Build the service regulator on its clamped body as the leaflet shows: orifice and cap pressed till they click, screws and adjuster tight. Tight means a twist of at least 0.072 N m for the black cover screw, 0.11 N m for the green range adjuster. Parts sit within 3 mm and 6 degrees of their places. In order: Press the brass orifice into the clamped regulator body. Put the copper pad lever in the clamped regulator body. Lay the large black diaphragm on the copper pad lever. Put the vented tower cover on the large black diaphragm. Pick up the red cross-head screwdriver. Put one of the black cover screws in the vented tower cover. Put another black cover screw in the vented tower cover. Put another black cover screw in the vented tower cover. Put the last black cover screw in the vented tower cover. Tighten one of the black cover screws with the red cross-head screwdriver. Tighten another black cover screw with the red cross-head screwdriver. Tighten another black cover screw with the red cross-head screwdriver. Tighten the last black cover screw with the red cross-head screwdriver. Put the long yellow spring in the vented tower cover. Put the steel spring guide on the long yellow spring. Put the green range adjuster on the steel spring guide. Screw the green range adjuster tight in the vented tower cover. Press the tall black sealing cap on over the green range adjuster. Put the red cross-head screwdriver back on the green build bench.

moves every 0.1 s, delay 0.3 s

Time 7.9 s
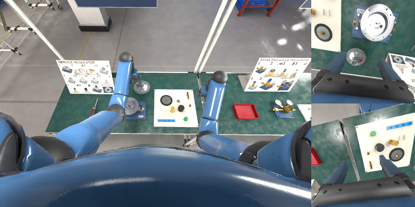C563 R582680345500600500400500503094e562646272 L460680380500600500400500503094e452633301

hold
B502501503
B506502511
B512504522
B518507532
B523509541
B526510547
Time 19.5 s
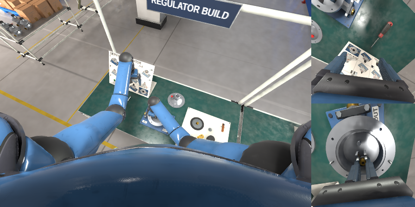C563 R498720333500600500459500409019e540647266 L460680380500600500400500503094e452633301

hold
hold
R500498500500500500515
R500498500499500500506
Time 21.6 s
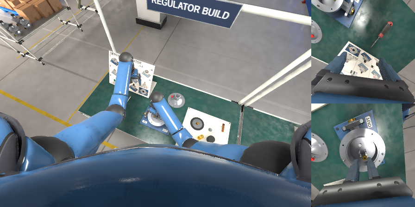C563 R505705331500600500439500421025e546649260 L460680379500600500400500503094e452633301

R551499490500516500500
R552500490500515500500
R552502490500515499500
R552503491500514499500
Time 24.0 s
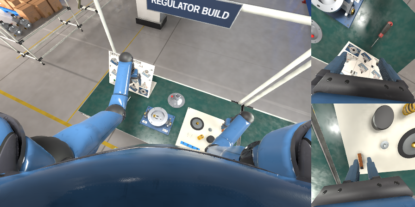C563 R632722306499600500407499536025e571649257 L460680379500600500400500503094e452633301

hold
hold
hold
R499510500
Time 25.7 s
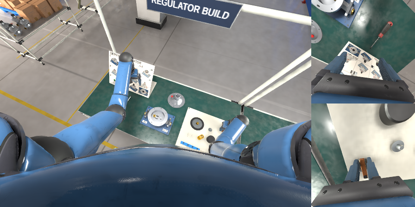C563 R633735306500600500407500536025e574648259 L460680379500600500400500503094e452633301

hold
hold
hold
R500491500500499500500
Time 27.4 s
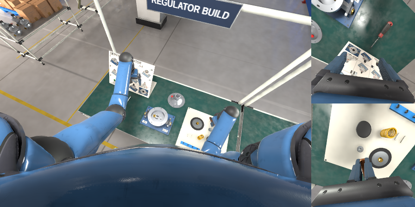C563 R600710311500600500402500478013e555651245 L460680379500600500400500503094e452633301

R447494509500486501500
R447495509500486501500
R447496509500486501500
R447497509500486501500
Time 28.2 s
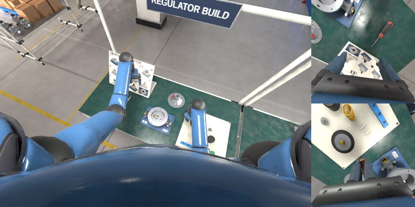C563 R550705320501600500423501436013e554651240 L460680380500600500400500503094e452633301

R446504509500485501500
R447505509500484501500
R452506508500484501500
R459507507500485501500
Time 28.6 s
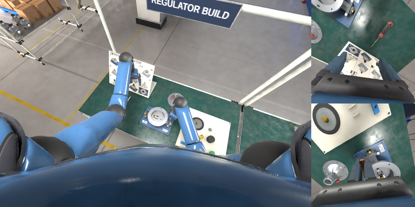C563 R529706324501600500438501422013e553651247 L460680379500600500400500503094e452633301

R471506505500489501500
R482504504500493501500
R492502502
hold
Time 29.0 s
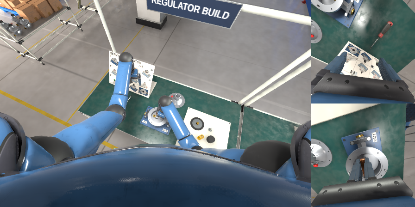C563 R512708326501600500456500410013e548650255 L460680379500600500400500503094e452633301

hold
hold
hold
R500509500500499500500
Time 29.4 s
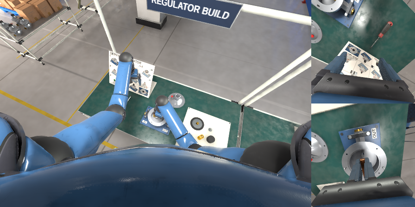C563 R510709327500600500459500409013e547650256 L460680379500600500400500503094e452633301

R501518500
R501517500
R500513500
R500510500
R500507500
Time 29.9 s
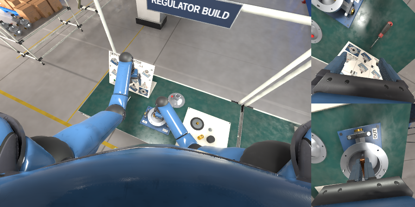C563 R510714327500600500460500408013e547650257 L460680379500600500400500503094e452633301

R500504500
hold
hold
R500501499500500500523
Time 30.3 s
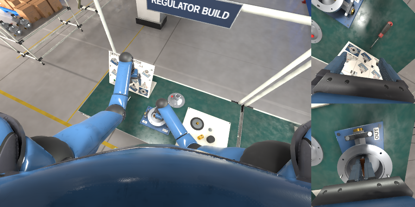C563 R510718327500600500460500408013e547650257 L460680379500600500400500503094e452633301

hold
hold
R500500500
hold
hold
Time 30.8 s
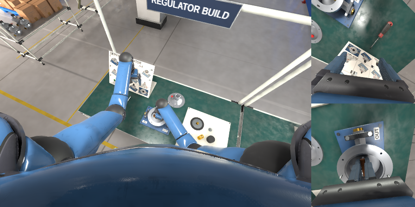C563 R510719327500600500460500408029e547650257 L460680379500600500400500503094e452633301

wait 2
R500487500
R501474500
R508471499
R518473498
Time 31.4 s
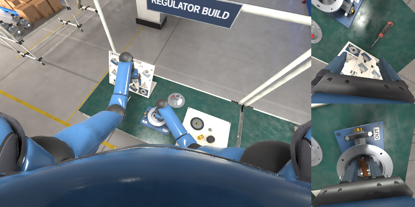C563 R510718327500600500460500408036e547650257 L460680379500600500400500503094e452633301

R534480497
R548489495
R554497495
R555502495
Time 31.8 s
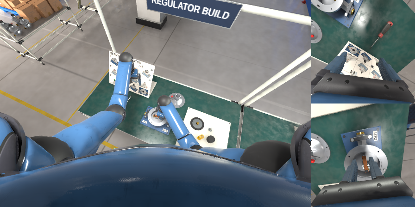C563 R516706327500600500460500408036e550651253 L460680379500600500400500503094e452633301

R555506495
R554509495
R554511495
R554513495
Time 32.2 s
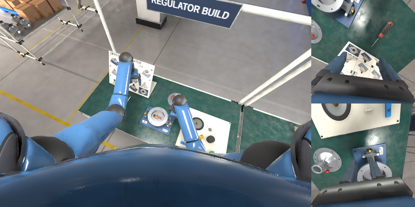C563 R542705324499600500460500409036e554651245 L460680380500600500400500503094e452633301

R553516495
R552518495
R547519496
R540520497
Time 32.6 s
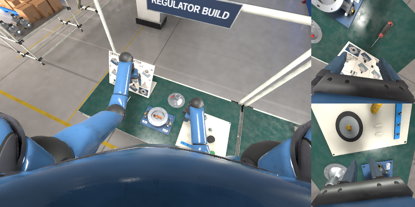C563 R563710322499600500460500409036e554651243 L460680380500600500400500503094e452633301

R529517498
R519512499
R509506499
hold
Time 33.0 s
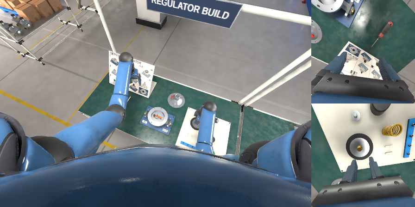C563 R582718320499600500460499409036e555651246 L460680379500600500400500503094e452633301

R500500499
hold
hold
R500510500
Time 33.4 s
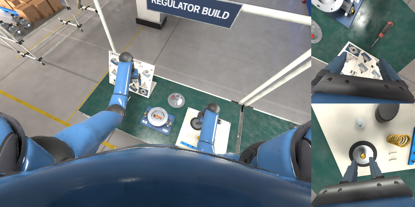C563 R585720320500600500460500408036e555651246 L460680379500600500400500503094e452633301

R500520500
R500523500
R500521500
R500516500
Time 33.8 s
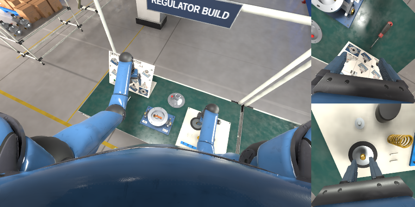C563 R585725320500600500460500408036e556651247 L460680380500600500400500503094e452633301

R500511500
R500505500
R500501500
hold
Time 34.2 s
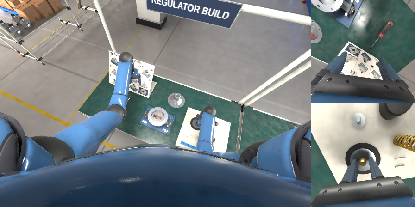C563 R585733320500600500460500408036e556651249 L460680379500600500400500503094e452633301

hold
R500500500500500500464
hold
hold
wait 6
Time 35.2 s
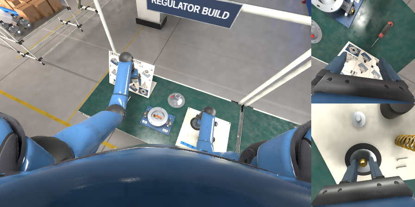C563 R585733320500600500460500408035e556651249 L460680379500600500400500503094e452633301

hold
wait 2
R499488499500501500500
R498475500500504500500
R490465501500509500500
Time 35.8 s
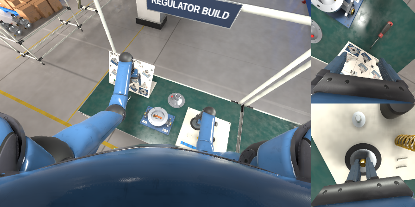C563 R585733320500600500460500408020e556651249 L460680379500600500400500503094e452633301

R479460502500513500500
R469463503500514500500
R462469504500513501500
R457475504500512501500
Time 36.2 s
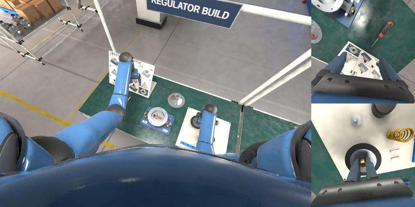C563 R581719320501600500448501414020e554651245 L460680379500600500400500503094e452633301

R454480505500512501500
R452484506500512501500
R451487506500511501500
R450490506500510501500
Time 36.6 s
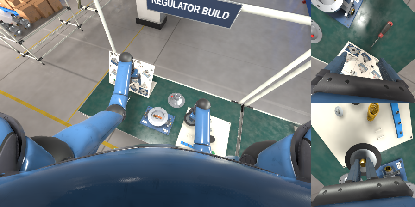C563 R562707322501600501433501426020e554651242 L460680379500600500400500503094e452633301

R449492506500511500500
R449495506500511500500
R449498506500511501500
R449501505500511501500
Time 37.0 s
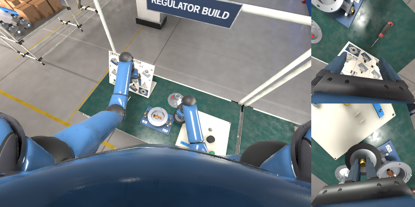C563 R538702326501600501420502440020e554651246 L460680380500600500400500503094e452633301

R450503505500511501500
R455506505500511501500
R462508505500511501500
R472507503500508501500
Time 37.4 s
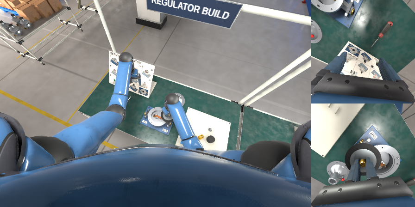C563 R519703328501600501412501452020e550651254 L460680379500600500400500503094e452633301

R482505502500505501500
R491503501500503500500
R498501500500501500500
hold
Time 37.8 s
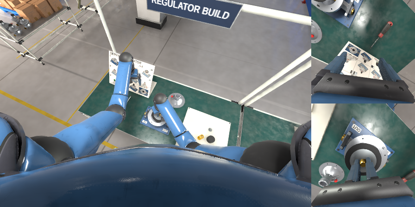C563 R506706329500600500407500464020e545649259 L460680379500600500400500503094e452633301

hold
hold
R499506500
R499512499
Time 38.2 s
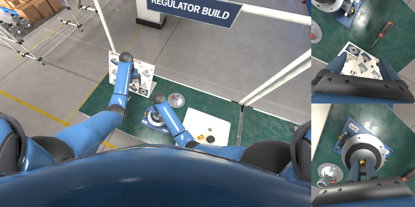C563 R505706329500600500407500464020e545649260 L460680379500600500400500503094e452633301

R500512499
R500509500
R500507500
R500505500
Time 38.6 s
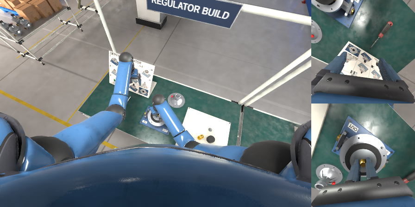C563 R505710329500600500407501464020e545649260 L460680379500600500400500503094e452633301

hold
hold
R500501499500500500540
R500501499500500500540
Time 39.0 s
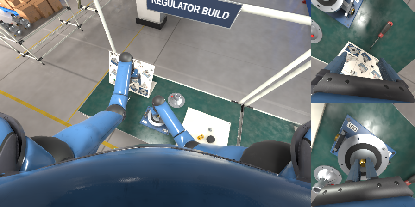C563 R505713329500600500407500464020e545649260 L460680379500600500400500503094e452633301

R500500499500500500540
R500500499500500500540
R500500500500500500540
R500500500500500500528
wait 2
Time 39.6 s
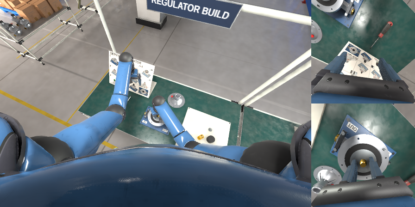C563 R505713329500600500407500464051e545649260 L460680379500600500400500503094e452633301

hold
hold
hold
hold
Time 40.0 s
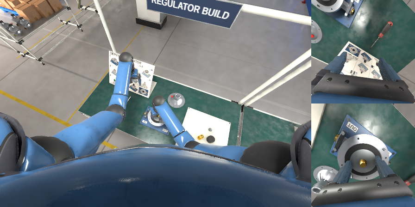C563 R505713329500600500407500464072e545649260 L460680379500600500400500503094e452633301

R500491500
R501482500500501500500
R503481503500506500500
R506483506500511500500
R512484514500514500500
R520486522500516500500
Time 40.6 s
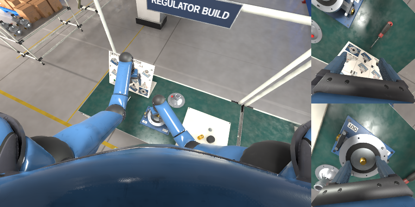C563 R506708329500600500406500466072e545649260 L460680379500600500400500503094e452633301

R527490530500517500500
R531494534500517500500
R533498536500516500500
R533501537500515499500
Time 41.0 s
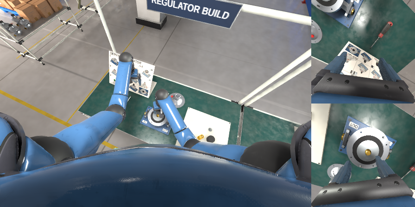C563 R513702337500600500401500488072e545648265 L460680380500600500400500503094e452633301

R533503537500514499500
R533506537500514500500
R533509536500515500500
R532511535501514499500
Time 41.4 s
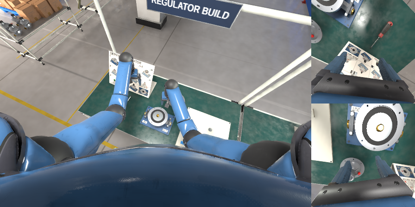C563 R527701353500600500401500512072e546644277 L460680379500600500400500503094e452633301

R528513531501513499500
R523513526501513500500
R516510518501510500500
R509507511501506500500
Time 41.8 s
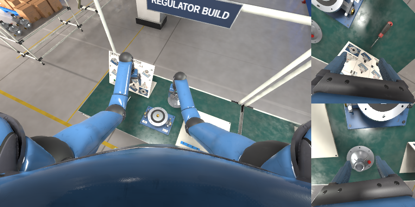C563 R543707370500600499407500536072e550637291 L460680379500600500400500503094e452633301

R504503505
R501500500500501500500
hold
hold
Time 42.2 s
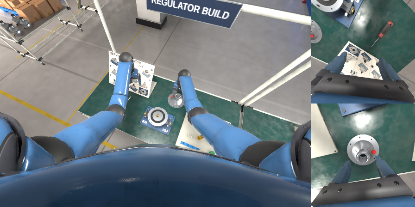C563 R548710376500600500411500546072e552633298 L460680379500600500400500503094e452633301

hold
R499510499
R499521498
R499523499
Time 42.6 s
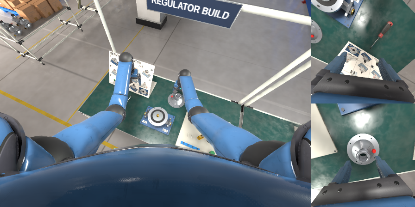C563 R548710376500600500411500546072e552633298 L460680379500600500400500503094e452633301

R499521500
R500517500
R500511500
R500505500
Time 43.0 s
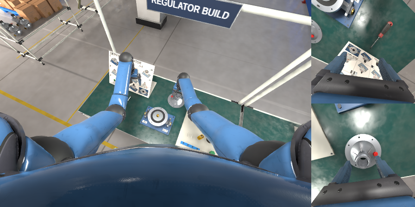C563 R548720375500600500411500546072e551630302 L460680379500600500400500503094e452633301

R500501499
hold
hold
R500499500500500499460
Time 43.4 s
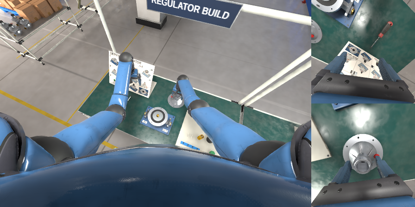C563 R548723375500600500411500546072e551628304 L460680379500600500400500503094e452633301

R500500500500500499460
R500500500500500500460
R500500500500500500460
R500499500500500500460
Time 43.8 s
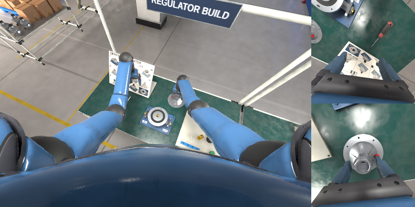C563 R548723375501600500411501546065e551628304 L460680379500600500400500503094e452633301

R500499500500500500490
R500499500500500500490
R500499500500500500490
hold
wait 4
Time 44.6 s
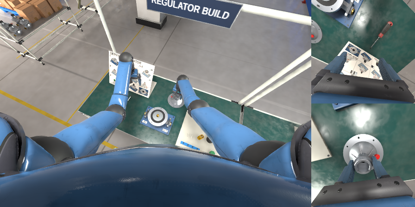C563 R548723375500600500411501546052e551628304 L460680379500600500400500503094e452633301

hold
R500499499
hold
R500498499
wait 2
R500489501
R499479501500498500500
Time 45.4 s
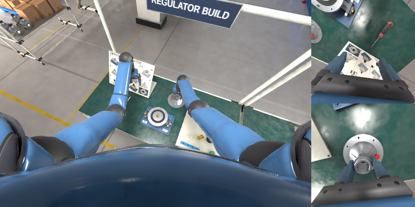C563 R548723375500600500411501546052e551628303 L460680379500600500400500503094e452633301

R499477499500491500500
R499479497500484500500
R497479496500478500500
R496479495500474500500
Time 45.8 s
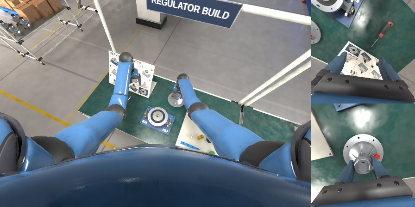C563 R548716375500600500409501541052e551632299 L460680379500600500400500503094e452633301

R494480493500473500500
R492480492500473500500
R490481489500473500500
R490482488500473500500
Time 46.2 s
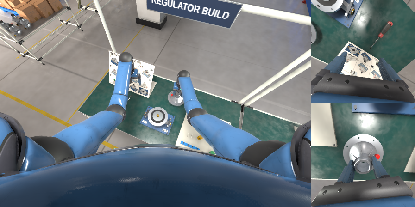C563 R546708374500600500400500509052e551636294 L460680379500600500400500503094e452633301

R489484486500473500500
R487485485500472500500
R486486484500472500500
R485487483499473500500
